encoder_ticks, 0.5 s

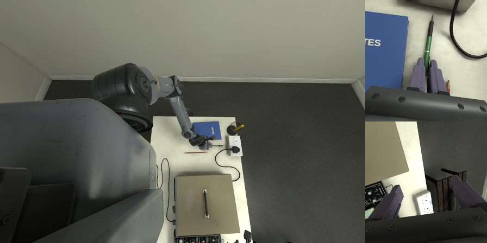R joints -15 -6 0 122 22 -76 66, 431 -260 275, 48 -2 -87, 87 -3 48, 94. L joints 19 40 -90 78 19 -33 -107, 377 230 18, 57 -6 -82, -10 -99 0, 11. Torso joints 663. Base. Camera 164 56 990, 3 36 -93, 100 -7 0
1873,1980,2048,3431,2296,1182,2800,94,2268,2502,1028,2939,2261,1668,835,11,663,0,0,2048

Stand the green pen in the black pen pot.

1873,1980,2048,3432,2296,1182,2800,94,2286,2593,1044,3115,2241,1583,819,0,663,0,0,2048
